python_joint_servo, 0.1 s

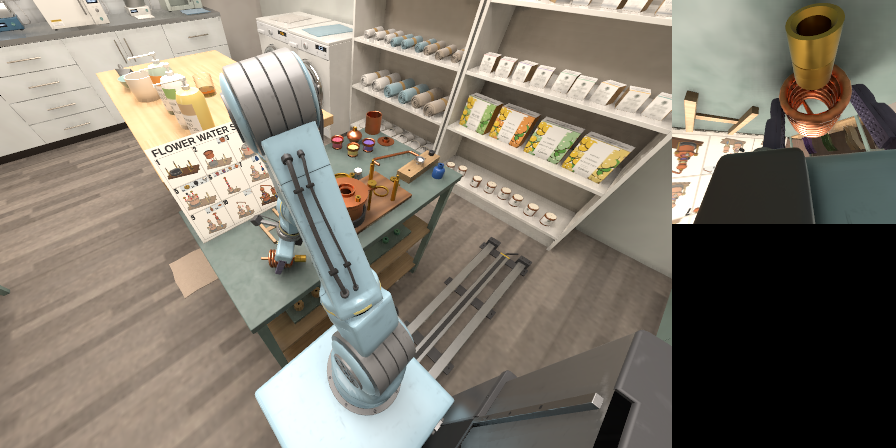R joints -1 28 -17 137 71 30 35, 437 -29 29, 22 26 -94, -76 65 0, 64. Torso joints 418. Base. Camera 0 134 643, 51 -43 -75, -65 -76 0
arm.servo_j([-0.017, 0.496, -0.297, 2.397, 1.234, 0.529, 0.604])
arm.gripper.move(0.064)
torso.move(0.418)
base.move(0.000, 0.000, 0.000)

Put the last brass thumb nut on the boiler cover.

arm.servo_j([-0.036, 0.466, -0.321, 2.388, 1.157, 0.541, 0.677])
